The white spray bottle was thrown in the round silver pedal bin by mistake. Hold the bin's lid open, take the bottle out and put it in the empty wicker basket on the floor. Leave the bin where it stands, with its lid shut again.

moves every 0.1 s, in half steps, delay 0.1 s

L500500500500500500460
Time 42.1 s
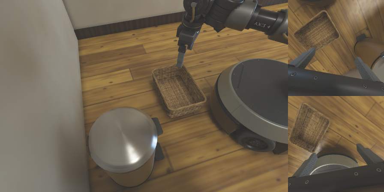C554 R591613459500600500548500588109e668561449 L541609377500600500452500412110e610561341

L497502497501504503460
L493506490501510507460
L486514476502520516460
L479520460504532526460
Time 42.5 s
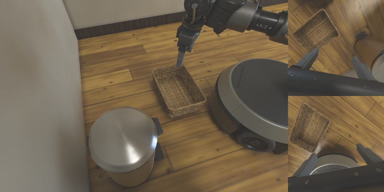C554 R591613459500600500548500588109e668561449 L540610374495600501446498416079e612562338

L472522446502544534460
L468516435499550537460
L469508427495556540460
L471500423492558538464
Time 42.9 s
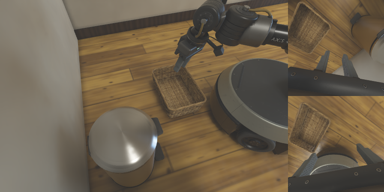C554 R591613459500600500548500588109e668561449 L534613362472596507423482439021e620563327

L476492421488556536500
L478484418485556535500
L481474415481556533500
L482468413477556531500
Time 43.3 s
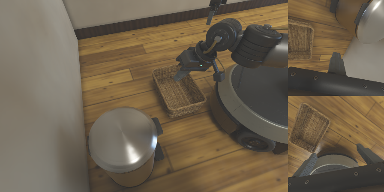C554 R591613459500600500548500588109e668561449 L529611348455588512413459471000e624562314

L486462413475554531500
L489460416474550528500
L491460428477542523500
L493466442479534517500
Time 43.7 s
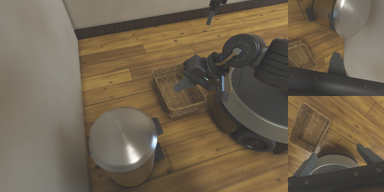C554 R591613459500600500548500588109e668561449 L526602329442579517422439515000e626552287

L496474459484524511500
L497482472490514509500
L498490484496508505500
hold
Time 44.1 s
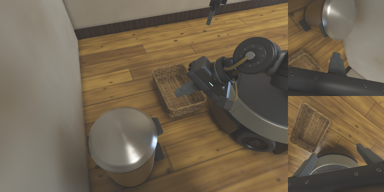C554 R591613459500600500548500588109e668561449 L526598322439577518429436529000e626547279

hold
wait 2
R500502500 L500502500
R500510500e500512500 L500512500e501514503
R500524500e500524500 L500524500e501526503
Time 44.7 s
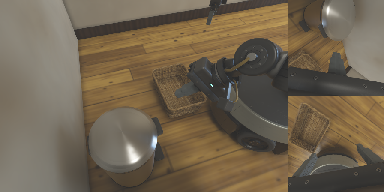C554 R591613459500600500548500588109e668561449 L525599322439577518429436530000e626548279

R500536500e500538500 L500534500e500538500
R500544500e500542500 L499542502e500544500
R500552500e500546500 L499552502e501548503
R500554500e501544498 L500556500e502548505
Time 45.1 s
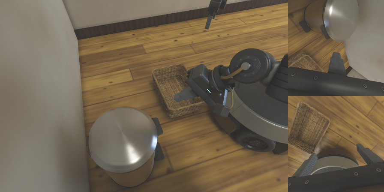C554 R591621459500600500548500588109e668570449 L525607322439577518429436529000e627556279

R500550500e500544500 L500550500e501546503
R500544500e500544500 L500544500e500544500
R500544500e500544500 L500544500e500544500
R500542500e500544500 L500542500e501542498
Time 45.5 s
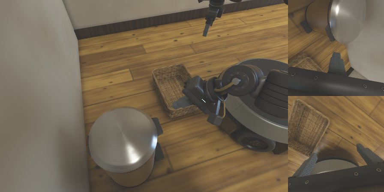C554 R591632459500600500548500588109e668579449 L525617322439577518429436529000e627566280

R500542500e500544500 L500542500e500544500
R500544500e500544500 L501544498e500544500
R502544501e500544500 L500544500e502544501
R500542500e500544500 L502542501e501542498
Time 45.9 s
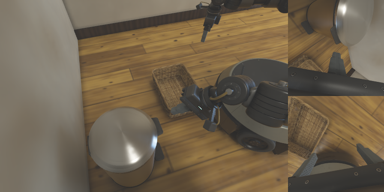C554 R591641459500600500548500588109e668588449 L525626322439577518429436529000e627574280

R500540500e500544500 L502540501e501544498
R500544500e500544500 L500544500e500544500
R500544500e500544500 L500544500e500544500
R500544500e500544500 L500544500e500544500
